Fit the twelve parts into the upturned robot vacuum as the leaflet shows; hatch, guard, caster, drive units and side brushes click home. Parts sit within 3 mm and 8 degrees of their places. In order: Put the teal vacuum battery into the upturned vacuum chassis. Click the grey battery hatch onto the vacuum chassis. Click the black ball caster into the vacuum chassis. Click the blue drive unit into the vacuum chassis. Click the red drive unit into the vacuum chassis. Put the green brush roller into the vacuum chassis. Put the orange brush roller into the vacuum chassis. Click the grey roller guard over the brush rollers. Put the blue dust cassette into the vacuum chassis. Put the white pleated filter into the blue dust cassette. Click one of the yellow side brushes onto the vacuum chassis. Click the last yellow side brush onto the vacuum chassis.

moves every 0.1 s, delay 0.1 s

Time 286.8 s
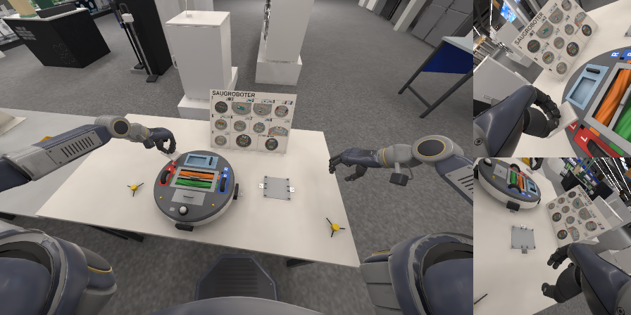C551 R594622329500600500429500571037t515521624i524573625m506573625r490540566l478539560e623567231 L427628364500600500444500417001t514463624i524446625m506447626r490457555l478458551e377558277 E500552

B469508466
B482504480
hold
hold
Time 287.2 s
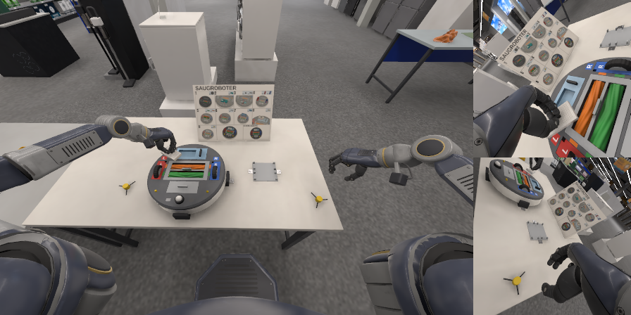C551 R594622330500600500429500571037t515521624i524573625m506573625r490540566l478539560e625567238 L427628365500600500444500417001t514463624i524446625m506447626r490457555l478458551e377558279 E500552

Lt501488496
hold
hold
hold
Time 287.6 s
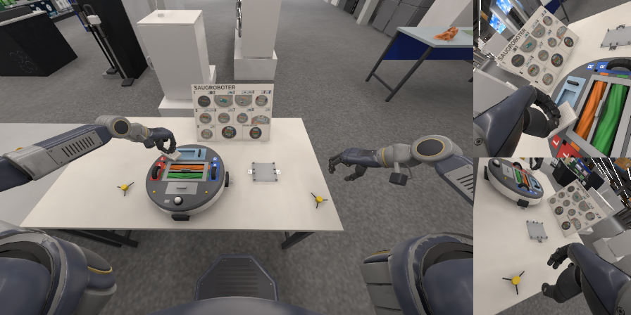C551 R594623328500600499429501571037t515521624i524573625m506573625r490540566l478539560e624567235 L427628364500600500444500417002t514463624i524446625m506447626r490457555l478458551e376558276 E500552

hold
hold
hold
hold
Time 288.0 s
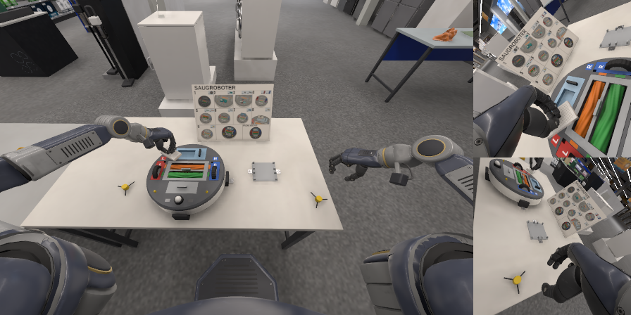C551 R594622329500600500429500571037t515521624i524573625m506573625r490540566l478539560e624567236 L427628364500600500444500417002t515463624i524446625m506447626r490457555l478458551e376558277 E500552

L503499501500496500500
L506499503500491500500
L509499507500486500500
L512499510501483500500
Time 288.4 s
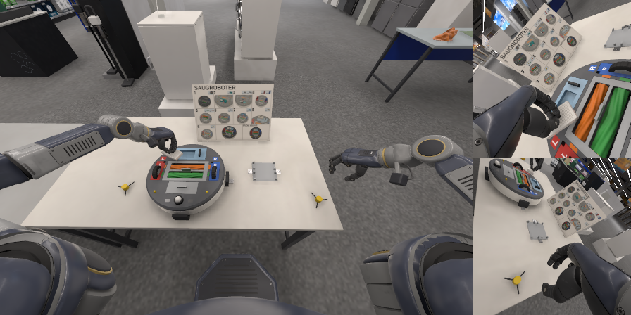C551 R594622329500600500429500571037t515521624i524573625m506573625r490540566l478539560e624567236 L428628365500600500450500414002t515463624i524446625m506447626r490457555l478458551e377556278 E500552

L514500511501482500500
L515503510500481500500e516485524
L514506510500481500500e516494524
L513509510501482500500e515503522
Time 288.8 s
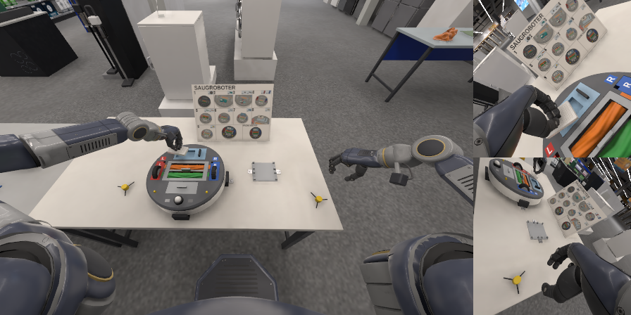C551 R594622329500600500429500571037t515521624i524573625m506573625r490540566l478539560e624567236 L434629370500600500475500403002t515463624i524446625m506447626r490457555l478458551e383548287 E500552

L509513507501485499500
L505515503500489499500
L501510501
hold
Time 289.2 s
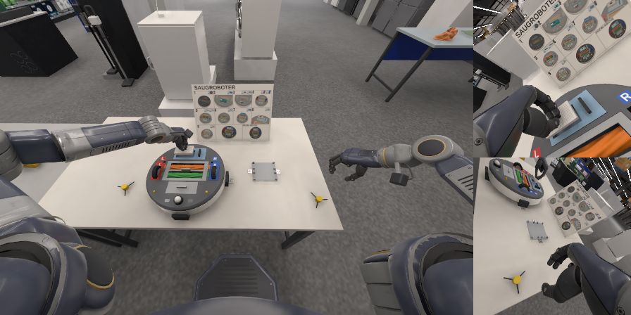C551 R594622329500600500429500571037t515521624i524573625m506573625r490540566l478539560e624567236 L438634373500600500497500400002t515463624i524446625m506447626r490457555l478458551e387551294 E500552

hold
hold
L500500499500500501500
L500503499500502502500
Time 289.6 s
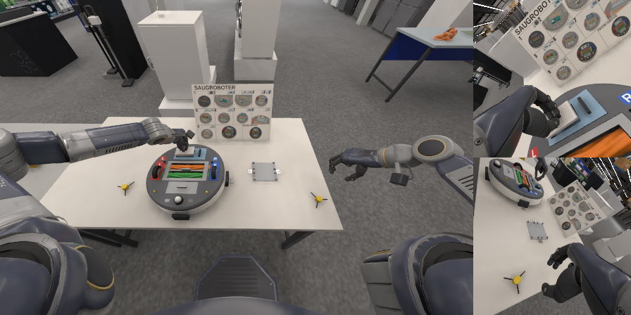C551 R594622329500600500429500571037t515521624i524573625m506573625r490540566l478539560e624567236 L438635374500600500498500400002t515463624i524446625m506447626r490457555l478458551e388552294 E500552

L500505498500503502500
L499505498499502501500
L499504499
L499504499500501500500
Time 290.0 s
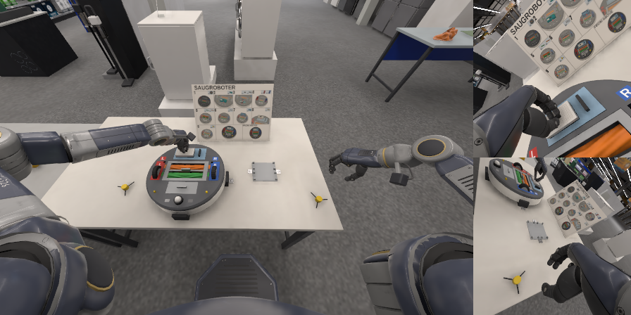C551 R594622329500600500429500571037t515521624i524573625m506573625r490540566l478539560e624567236 L438637373498600499495499400002t515463624i524446625m506447626r490457555l478458551e388553295 E500552

L500505499
L499505499
L499504499
L499504499
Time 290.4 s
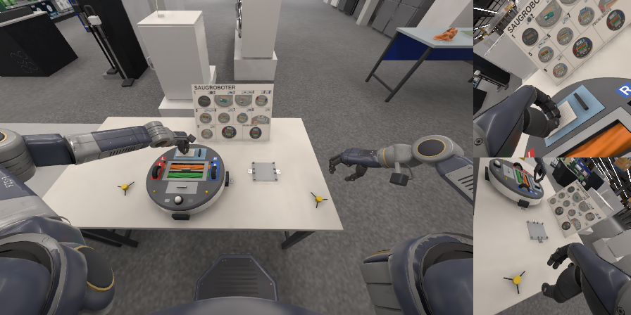C551 R594622329500600500429500571037t515521624i524573625m506573625r490540566l478539560e624567236 L438640373498600499494499400002t515463624i524446625m506447626r490457555l478458551e388554295 E500552

L500504499e501501501
L500504499e502501503
L500503499
L500501499
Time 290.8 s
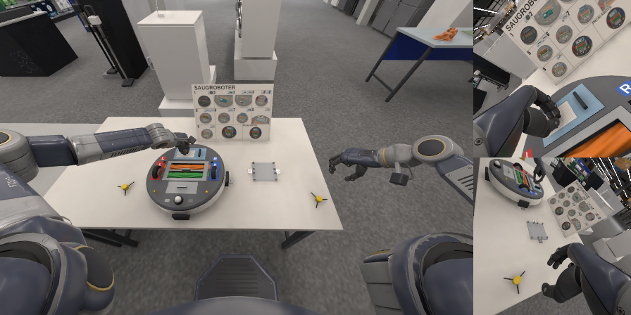C551 R594623329500600500429500571037t515521624i524573625m506573625r490540566l478539560e624568236 L438642373498600499494499400002t515463624i524446625m506447625r490457555l478458551e389556296 E500552

hold
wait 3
L499500499
hold
hold
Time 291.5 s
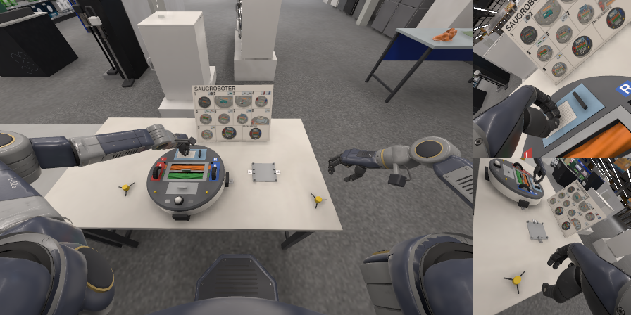C551 R594623329500600500429500571037t515521624i524573625m506573625r490540566l478539560e624567236 L438643374498600499494499400001t515463624i524446625m506447625r490457555l478458551e389556296 E500552

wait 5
R497501495500496500500 Lt500491497i499503499m500506497
R494504490500491500500 Lt500497499i500501500m500502499
R491512486500487500500 Lt500501500i500499500m500499500
R490522484500485500500 L500498498t500502500i500498500m500498500
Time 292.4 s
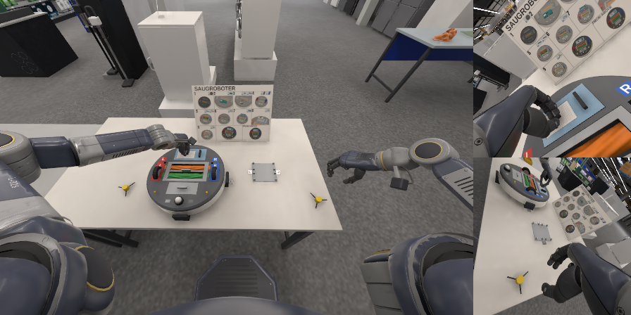C551 R592625326500600500423500564037t515521624i524573625m506573625r490540566l478539560e624569236 L438643374498600499494499400003t515464624i524446625m506447626r490457555l478458551e389556296 E500552

R493534488500488500500e497517501 L500490498t500503500i500496500m500496500
R496544492500492500500e495522503 L498479498t500499500i500500499m500500499
R497547495500494500500e494524504 L490473494500504500500t500505500i500494500m500494500r500500501l500500501
R498545496e493523505 L480474488500509500500t500513500i500486500m500485500r500501504l500502504
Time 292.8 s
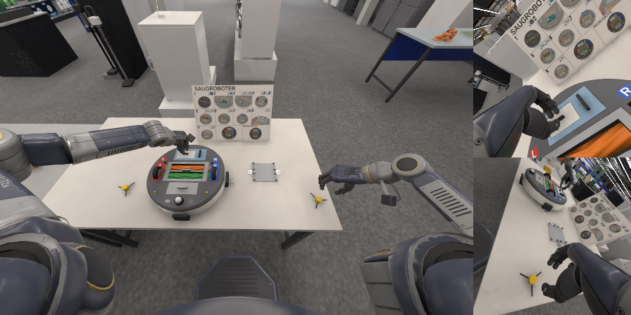C551 R590642321500600500414500550037t515521624i524573625m506573625r490540566l478539560e622577236 L438637373498600499493499400007t515466624i524444625m506444625r490457555l478458551e388553295 E500552

R499535497500498500500e494518504 L467482482500511499500i500484501m500483500r500503505l500501503
R498523498e496512504 L457490477500512499500r500502506l501502505
R499511500 L453496475500512499500r500501503
L454500475500511499500r500500502l500500503
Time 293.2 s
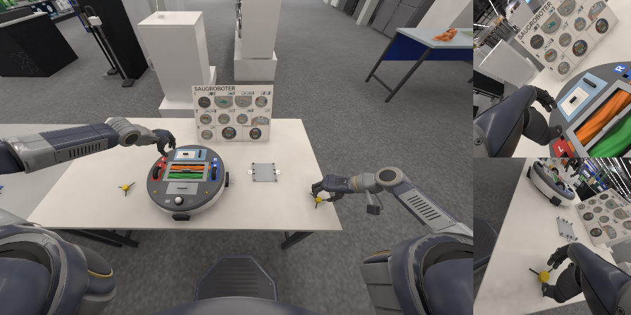C551 R589655321500600500412500548037t515521624i524573625m506573625r490540566l478539560e619585237 L425630366498600500479499402035t515478624i524429625m506428625r490460561l478460554e380545282 E500552

L455502475500511500500r500500502l500500503
L455504476500511500500l500500502
L454505476500511500500r500500502
L454507475500511500500r500500502l500500501e496529469
